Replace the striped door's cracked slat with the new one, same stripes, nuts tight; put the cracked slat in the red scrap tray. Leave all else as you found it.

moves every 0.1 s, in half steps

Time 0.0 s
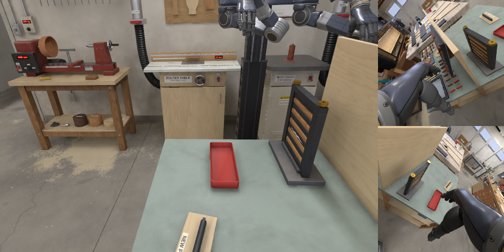C528 R563526514500600500495500400096t515488623i521606624m504606625r487607622l472604602e609530557 L665538488500600500505500600096t515512623i521394624m504394625r487393622l472396602e714533554

R497500503 L497498503
hold
Li501500500r500511501l500502501
Li502500500m501500500r500542494l502524507
Li502500500m502500500r502563467l506554496
Lr503551448l507561468
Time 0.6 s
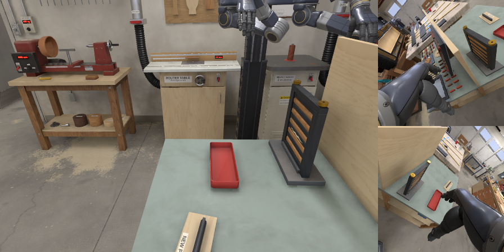C528 R563526514500600500495500400096t515488623i521606624m504606625r487607622l472604602e609530557 L665538487500600500505500600096t515512623i523395624m505394625r488437614l474423609e714533554

R498498504 Ll505539455
Ll501511465
Ll500499484
Lr500499495l500499494
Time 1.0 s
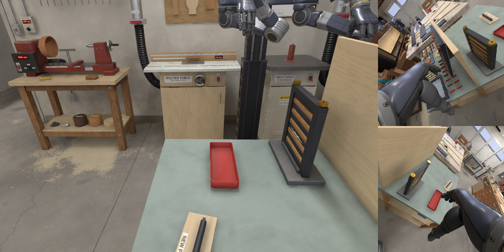C528 R563526514500600500495500400096t515488623i521606624m504606625r487607622l472604602e609529557 L665538488500600500505500600096t515512623i523394624m506394625r490461571l478461563e714533554

Ll501500497
Ri501500500r500489501l500498501
Ri502500500m501500500r500458494l502476507
Ri502500500m502500500r502437467l506446496
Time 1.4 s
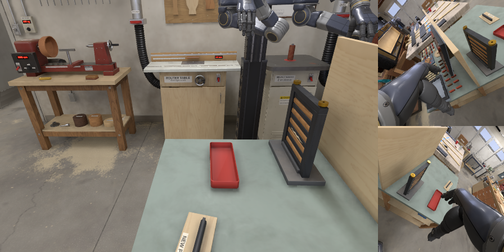C528 R563526514500600500495500400096t515488623i522605624m504606625r487590622l472598605e609529557 L665538487500600500505500600096t515512623i523394624m506394625r490460566l479461560e714533554

Rm502500500r503449447l507439468
Rr502477457l505461455
Rl501489465
Rr500500496l500501484
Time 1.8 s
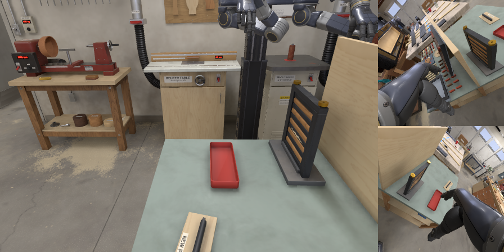C528 R563526514500600500495500400096t515488623i523606624m506606625r490540571l479538566e609529557 L665538488500600500505500600096t515512623i523394624m506394625r490460566l479461560e714533554

Rr500500498l500501494
R498498501r500501495l501500497
R496492495496500501500r500500498
R493478488488500502500r500500498e490502490
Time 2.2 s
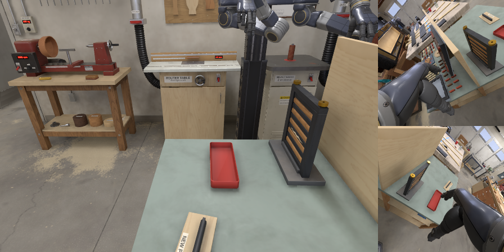C528 R563525513500600499495499400096t515488623i523606624m506606625r490540567l479539560e609529557 L665538487500600500505500600096t515512623i523394624m506394625r490460566l479461560e714533554

R488464479483500504500r500500499e475506479
R485454471478500505500e469506474
R485442466472500507500e466502474
R487428462469498510500e455508467
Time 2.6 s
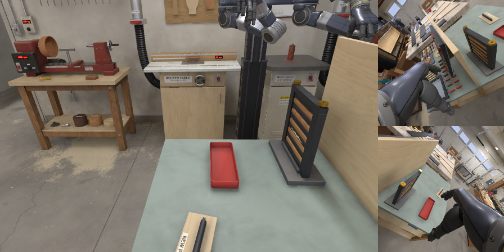C528 R560515506495598483495483402096t515488623i523606624m506606625r490540567l479539560e603530552 L665538487500600500505500600096t515512623i523394624m506394625r490460566l479461560e714533554

R490418459465496510500e444508463
R496414460463494512500e437508463
R503414462464492513500e430508464
R511418463467488516500e420508464
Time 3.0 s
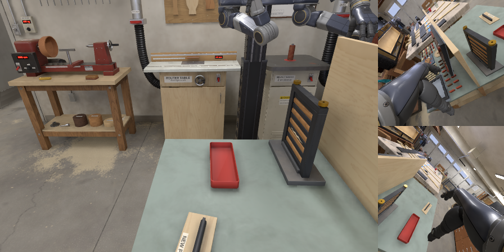C528 R560496496487590458502458409096t515488623i523606624m506606625r490540567l479539560e589531544 L665538487500600500505500600096t515512623i523394624m506394625r490460566l479461560e714533554

R521428465471484518500e412508468
R530442468477480519500e406508473
R538464467484478518500e401508479
R540490467493476516500e396508486
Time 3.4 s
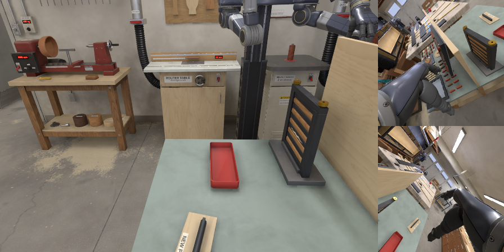C528 R566484487482579442521445419096t515488623i523606624m506606625r490540567l479539560e569532538 L665538487500600500505500600096t515512623i523394624m506394625r490460566l479461560e714533554

R536512468501476514500e394506493
R529534469510478512500e390504501
R520554474518480509500e394502509
R508574478522482505500e400500516
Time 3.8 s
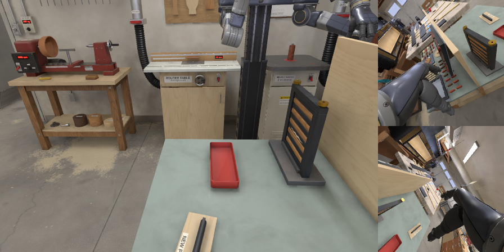C528 R573491480482581445539454420096t515488623i523606624m506606625r490540567l479539560e546532537 L665538487500600500505500600096t515512623i523394624m506394625r490460566l479461560e714533554

R496586483528484500500e405500523
R486594489533490496500e407496529
R476596496536494494500e415498532
R471594503537498491500e427498533
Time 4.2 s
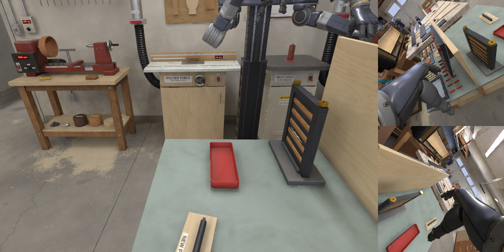C528 R571512477487593465546474415096t515488623i523606624m506606625r490540567l479539560e527532543 L664538487500600500505500600096t515512623i523394624m506394625r490460566l479461560e714533554

R468588508534502488500e435498534
R466578512533504486500e442496534
R467566514528506487500e454496529
R471554515524506488500e465498526
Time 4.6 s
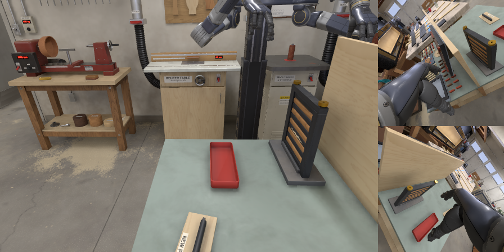C528 R564530480494599489541492409096t515488623i523606624m506606625r490540567l479539560e514531550 L664538488500600500505500600096t515512623i523394624m506394625r490460566l479461560e714534554

R476542514518506491500e474500521
R483530511513506494500e481498515
R491516508509504495500e491500508
R497504505e495500504
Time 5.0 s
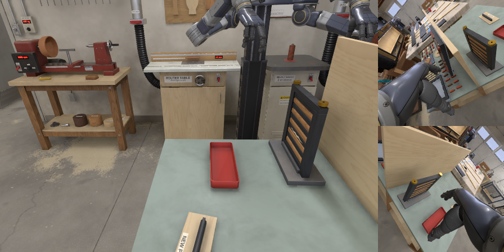C528 R561537482500600500538500407096t515488623i523606624m506606625r490540567l479539560e509531554 L664538488500600500505500600096t515512623i523394624m506394625r490460566l479461560e714533554

hold
hold
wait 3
R501496504
hold
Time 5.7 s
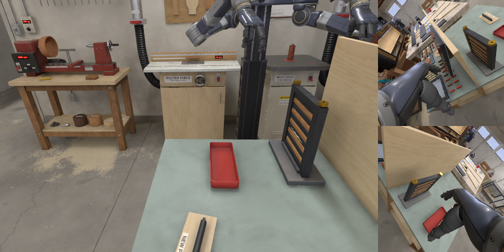C528 R561537483500600500537500407096t515488623i523606624m506606625r490540567l479539560e509531554 L664538487500600500505500600096t515512623i523394624m506394625r490460566l479461560e714533554

hold
hold
L499500521t500494501i501510501m500507500
L495500542t500488501i501515501m500512500
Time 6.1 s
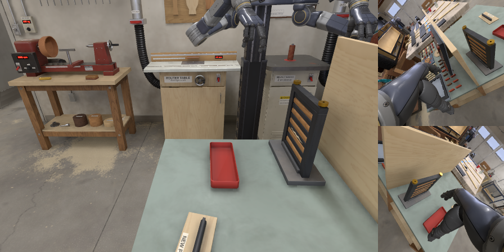C528 R561537483500600500538500407096t515488623i523606624m506606625r490540567l479539560e509531554 L664538489500600500505500600096t515511623i523397625m506395625r490460566l479461560e715534554

L489498566t500488501i500514500m500512500e518498519
L483496583t500487500i500511500m500512500e535470531
L472498592t500488500i500512500m500512500e540444534
L459500592t500487500i500513500m500512500e537430530
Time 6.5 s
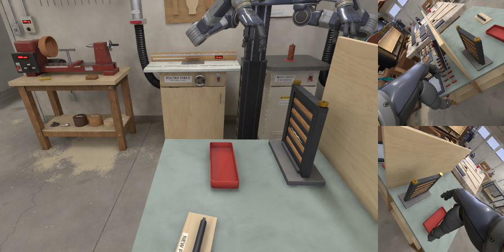C528 R561537483500600500538500407096t515488623i523606624m506606625r490540567l479539560e509531554 L659538508500600500505500600061t515492624i524418625m506414625r490460566l479461560e721529561

L443502585t500487500i500506500m500512500e513426507
R498500501 L429504575t500496500i500505500m500505500e493424488
L417504559t500497500m500505500e469426461
L408504546t500502500i500501500m501500500e450420448
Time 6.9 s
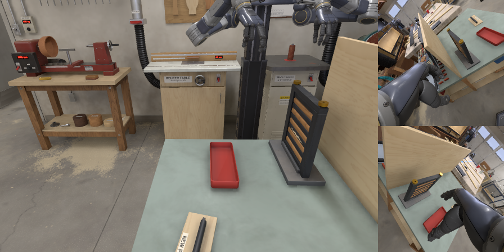C528 R561537483500600500537500407096t515488623i523606624m506606625r490540567l479539560e509531554 L643539522500600500505500600046t515485624i524424625m506423625r490460566l479461560e721512559

L403504532t500489499i499505500m500506499r500500498l500500499e430432436
L401504524t500497500i500501500m500502500r500500499e412452429
L400504519t501489499i500505499m500506499e401466431
L401504518t500503500i500498500m500499500r500500501e395472440
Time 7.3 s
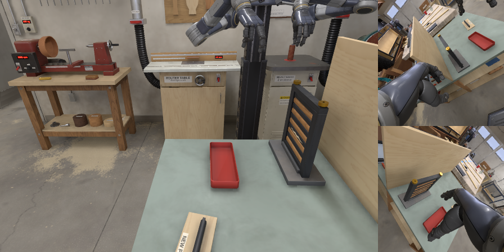C528 R560537483500600500538500407096t515488623i523606624m506606625r490540567l479539560e509531554 L621540527500600500505500600034t516477624i524428625m506427625r490460565l479461559e702500544

L401504518e393478450
L401504518e391484460
L406502517e396488470
L417502515e410492480
